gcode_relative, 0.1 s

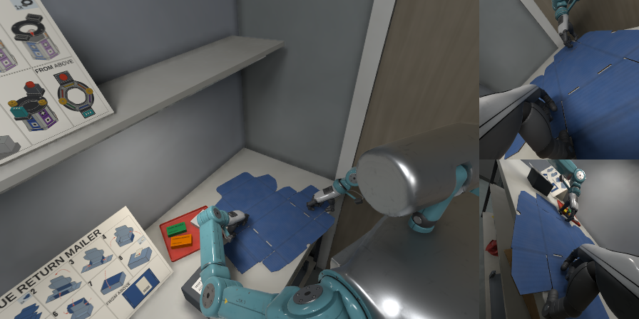R 475 -206 -2, 5 7 -100, 54 84 8, 28, tips 17 17 107, 16 76 108, 6 44 74. L 577 136 -2, 3 -8 -100, -33 94 -8, 27, tips 15 -18 107, 16 -76 107, 6 -43 74. Base. Camera -23 421 881, 70 -37 -61, -51 -86 -6

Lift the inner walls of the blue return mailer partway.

T1 G91 G1 X-10.8 Y7.0 Z0.0 A0.0 B0.1 C2.5 S26.2
T2 G91 G1 X2.5 Y2.6 Z0.1 A0.0 B0.0 C0.0 S25.9
